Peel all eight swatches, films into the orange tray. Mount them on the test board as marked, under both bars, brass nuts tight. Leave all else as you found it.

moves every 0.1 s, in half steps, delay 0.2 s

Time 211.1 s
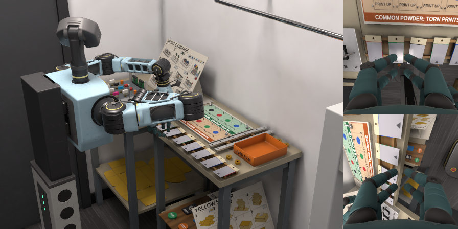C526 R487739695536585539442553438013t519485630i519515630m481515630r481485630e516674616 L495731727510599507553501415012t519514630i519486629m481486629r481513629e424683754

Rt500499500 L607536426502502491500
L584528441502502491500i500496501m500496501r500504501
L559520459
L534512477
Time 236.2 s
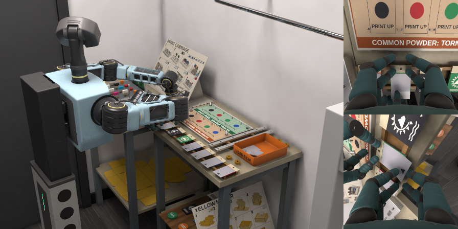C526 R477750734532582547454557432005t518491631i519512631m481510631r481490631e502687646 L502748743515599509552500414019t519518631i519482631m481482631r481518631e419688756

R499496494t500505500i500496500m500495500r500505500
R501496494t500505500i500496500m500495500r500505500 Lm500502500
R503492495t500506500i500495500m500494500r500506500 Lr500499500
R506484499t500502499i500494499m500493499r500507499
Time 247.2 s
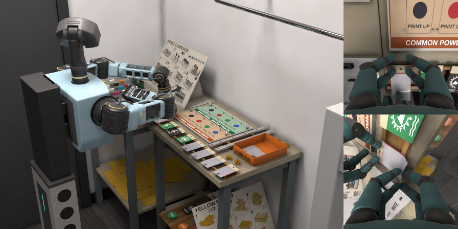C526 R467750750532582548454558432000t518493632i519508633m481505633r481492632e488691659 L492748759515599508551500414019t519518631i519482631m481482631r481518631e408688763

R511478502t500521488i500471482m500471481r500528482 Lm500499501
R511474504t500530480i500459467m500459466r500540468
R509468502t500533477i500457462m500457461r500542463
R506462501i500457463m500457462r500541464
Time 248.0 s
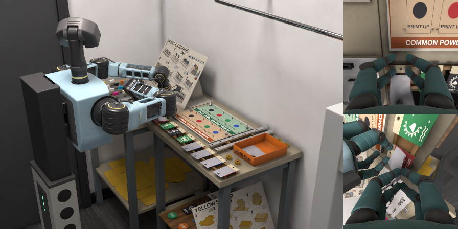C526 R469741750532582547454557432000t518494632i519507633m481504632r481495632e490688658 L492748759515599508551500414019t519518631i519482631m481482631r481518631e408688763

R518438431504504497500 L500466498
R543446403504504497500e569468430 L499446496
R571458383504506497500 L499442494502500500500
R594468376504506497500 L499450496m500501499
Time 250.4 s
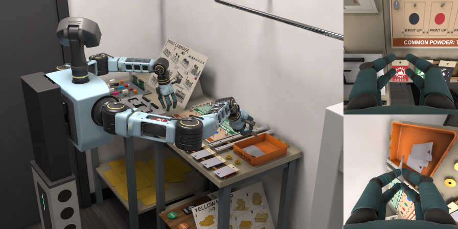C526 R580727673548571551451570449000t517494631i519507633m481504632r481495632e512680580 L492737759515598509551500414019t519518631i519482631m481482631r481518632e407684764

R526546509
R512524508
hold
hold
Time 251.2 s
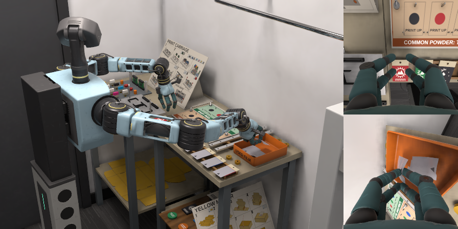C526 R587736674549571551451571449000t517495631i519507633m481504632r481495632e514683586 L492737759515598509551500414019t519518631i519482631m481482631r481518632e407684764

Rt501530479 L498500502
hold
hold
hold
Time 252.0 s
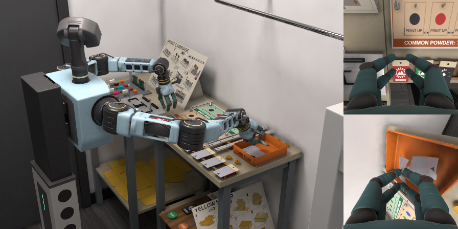C526 R587736674549571551451571449000t518495631i519507633m481504632r481495632e514683586 L492737759515598509551500414019t519518631i519482631m481482631r481518632e407684764

hold
hold
hold
hold
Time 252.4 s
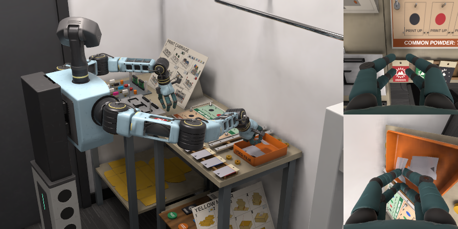C526 R587736675549571551451571449000t518495631i519507633m481504632r481495632e514683586 L492737759515598509551500414019t519518631i519482631m481482631r481518632e407684764

hold
hold
Rt501529480i500456462
hold
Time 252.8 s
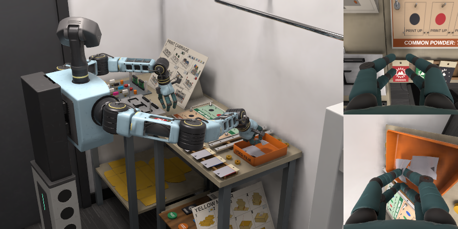C526 R587736675549571551451571449000t518496631i519508633m481504632r481495632e514683586 L492737759515598509551500414019t519518631i519482631m481482631r481518632e407684764

hold
hold
hold
hold
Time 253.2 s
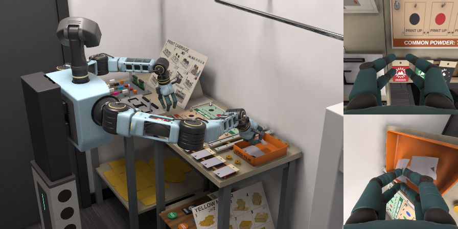C526 R587736675549571551451571449000t518496630i519508633m481504632r481495632e514683586 L492737759515598509551500414019t519518631i519482631m481482631r481518632e407684764

hold
hold
Ri500456463m500458463r500541465 L512500479500496500500
Rt500519488i500466475m500468475r500531477 L528500457500490500500
Rt500501497i500489491m500492492r500508493 L550500426500484500500
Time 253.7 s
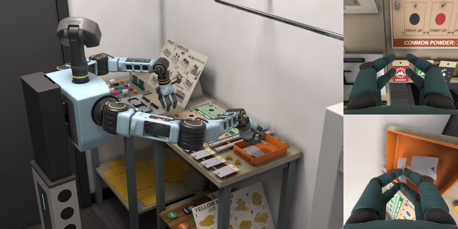C526 R587736675549571551451571449000t518496630i519508633m481504632r481495632e514683586 L492737759515598509551500414019t519518631i519482631m481482631r481518632e407684764

R493496497t500487501i500507498m500512499r500490499 L564500407500480500500
R477486487500496500500t500485501i500510498m500514499r500488499 L573502393500478498500
R452476475498492500500t501485502i500512500r500489501 L577502390500478498500
R415466465496488503500t500494501i500507501 L577502388502478498500
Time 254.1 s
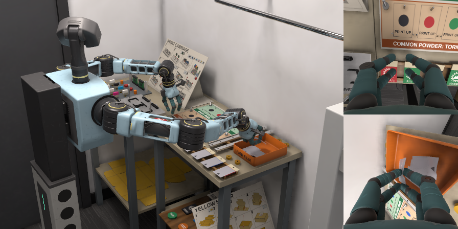C526 R586736674549571551451571449004t518490630i519510631m481508631r481491630e514683585 L501738748513599510559500419019t519518631i519482631m481482631r481518632e420684757

R382466462495484503500t500499500i500502500 L577500388502478498500
R356476467493480506500t500502500e461482420 L571502393502478498500
R342492478493478506500e461484431 L565500402500480498500
R336506488493478506500 L553500423500484498500
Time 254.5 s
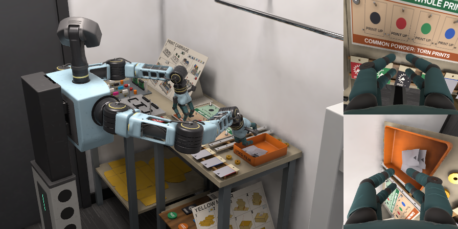C526 R573731669545572553454569445022t518481631i519519631m481518631r481482631e508680572 L514738730512599512568501427019t519518631i519482631m481482631r481518632e435684741

R334514496493478506500 L539500443500488498500
R333518504491478506500 L522500467
R333520515491478506500
R338522536491476508500
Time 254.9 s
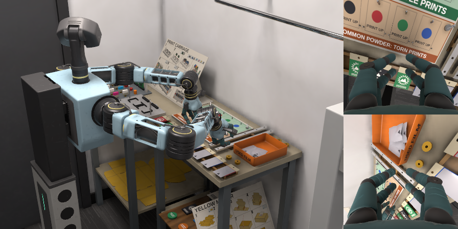C526 R547732666538575555460566437020t519482631i519518631m481518631r481482631e503679563 L523739717510599513575501434019t519518631i519482631m481482631r481518632e443683728

R347522559491476508500 L498498500
R362522584491476508500
R378524601493478506500e562518612
R400520607495480505500e559514625
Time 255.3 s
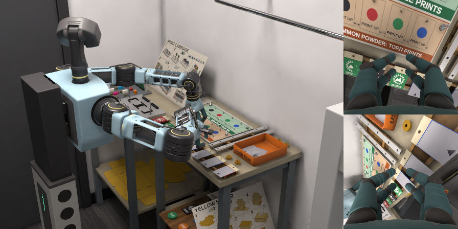C526 R521736672528579555466562429020t519482631i519518631m481518631r481482631e506681568 L524739716511599513575500434019t519518631i519482631m481482631r481518632e443683727

R417516599495482503500
R437512581496486503500
R453508559498490502500
R472504534
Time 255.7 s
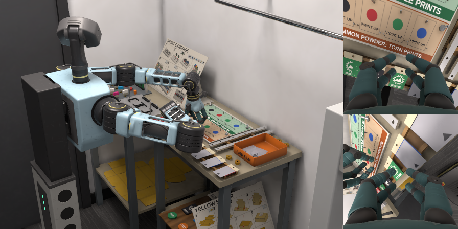C526 R505739688520581554473558423020t519482631i519518631m481518631r481482631e514683588 L524739716511599513575500434019t519518631i519482631m481482631r481518632e443683727

hold
R495498505500498500500
hold
hold
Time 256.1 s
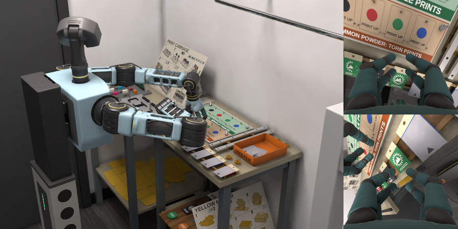C526 R500740694518582555474558422020t519482631i519518631m481518631r481482631e515684593 L524739716511599513575500434019t519518631i519482631m481482631r481518632e443683727

hold
B500497498
B501488491
B501475481
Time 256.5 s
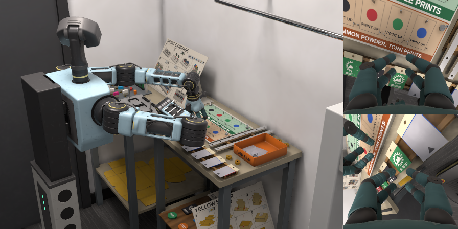C526 R500740694518582555475557422020t519482631i519518631m481518631r481482631e516684592 L524739716511599513575500434019t519518631i519482631m481482631r481518632e444683726

B501463472
B501453465
R500500492 B502447461
B502444459
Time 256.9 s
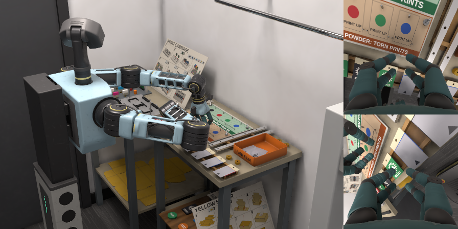C526 R508740683520582553471557423020t519482631i519518631m481518631r481482631e518684580 L533739703512599512572499431019t519518631i519482631m481482631r481518632e453683717

B501445459
B501450462
B501458468
B501468476
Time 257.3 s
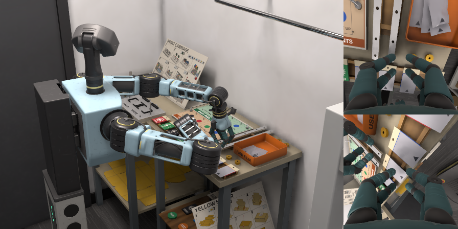C526 R528740646527582551461557428020t519482631i519518631m481518631r481482631e524684540 L555739663513599511562500422019t519518631i519482631m481482631r481518632e479683686

B501481486
hold
hold
hold
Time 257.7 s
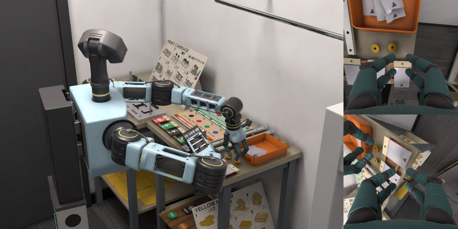C526 R534740629530582549457558431020t519482631i519518631m481518631r481482631e525684528 L563739644514598510557501418019t519518631i519482631m481482631r481518632e487683675

hold
hold
hold
hold
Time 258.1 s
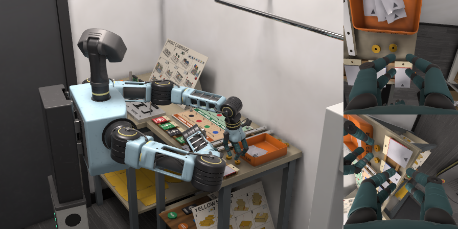C526 R534740630530582549457557430020t519482631i519518631m481518631r481482631e525684528 L562739645514599510557500418019t519518631i519482631m481482631r481518632e486683675

hold
R496518501 L496514501
R496538499 L497528496
R495550497500502500500 L497536495
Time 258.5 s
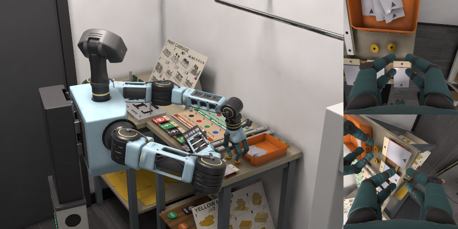C526 R534740630530582549457557430020t519482631i519518631m481518631r481482631e525685528 L563739645514599510557500418019t519518631i519482631m481482631r481518632e486683675

R495546497 L497532496
R496530499 L496522499
L496510501500502498500
hold
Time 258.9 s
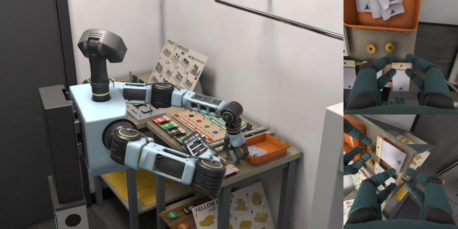C526 R534747629530582549456557431020t519482631i519518631m481518631r481482631e524687528 L563744644514599510557500418019t519518631i519482631m481482631r481518632e486685674

hold
L496498501500500500500
hold
hold
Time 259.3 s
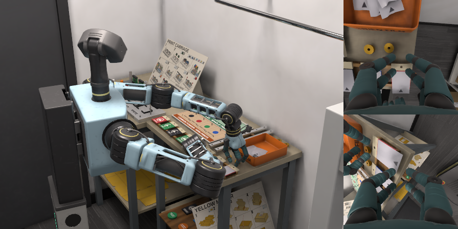C526 R534749629530582549456557431020t519482631i519518631m481518631r481482631e524688528 L563745644514598510557500418019t519518631i519482631m481482631r481518632e486686674

hold
R496498503
hold
hold
R496500503
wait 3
R506504509 L496506501
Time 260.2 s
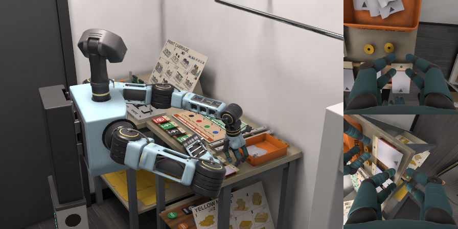C526 R533749630530582549456557431020t519482631i519518631m481518631r481482631e524689528 L563745644514598510557500418019t519518631i519482631m481482631r481518632e486686674

R513510516 L496514501
R521512520 L496522501
R520508518 L496524503
R520504516 L496516501
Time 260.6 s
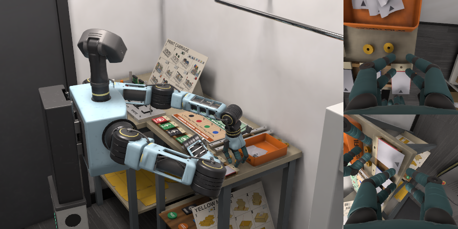C526 R535750631530582549456557431020t519482631i519518631m481518631r481482631e525689530 L563747644514598510557500418019t519518631i519482631m481482631r481518632e486687673

R517500515
hold
R506498507
Lm500499500
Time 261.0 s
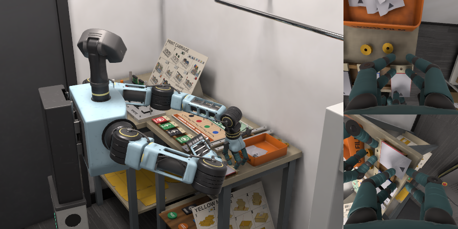C526 R539751634530582549456557431020t519482631i519518631m481518631r481482631e526689533 L563748644514598510557500418019t519518631i519482631m481482631r481518631e486687673

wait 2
R498498500t500505500i500496500m500496500r500505500 Lm500499501
R500498498 Lr500501500
R499496496t500505500i500496500m500496500r500505500
Rt500505500i500496500m500496500r500505500
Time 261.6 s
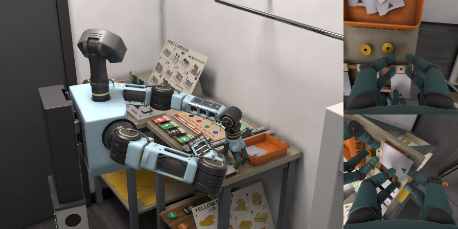C526 R539751634530582549456557431018t519483631i519518631m481518631r481483631e526689533 L563748644514599509557500418019t519518631i519482631m481482631r481518631e486687673

R499496496t500505500i500496500m500496500r500505500
Rt500505500i500496500m500496500r500505500
R500496498t500505500i500496500m500496500r500505500
R500496498t500505500i500496500m500496500r500505500 Lr500500501
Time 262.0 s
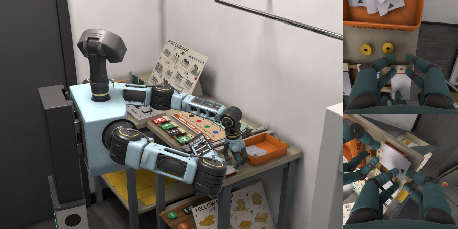C526 R539750633530582549456557431005t519491631i519512631m481512631r481490631e526689532 L563748644514599510557500418019t519518631i519482631m481483631r481518631e486687673

R499496496t500505500i500496500m500496500r500505500
R499494496t500506500i500495500m500496500r500505500 Lm500498501
R502488500i500494499m500495500r500506499
R505480503t500502499i500493499m500494500r500505499
